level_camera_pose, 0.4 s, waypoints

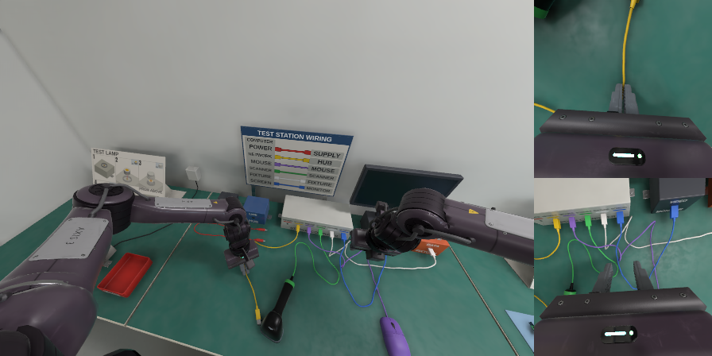R 296 530 296, 7 94 34, 98 0 -22, 36. L -83 692 299, 7 98 -16, -91 0 -41, 3. Base. Camera 710, 0 63 77, 100 0 0
R574633324507594534598500478036 L479673325507598484409500459003 B500500500

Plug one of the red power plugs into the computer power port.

R574633324508594534598500478036 L465668323507598484409500459000
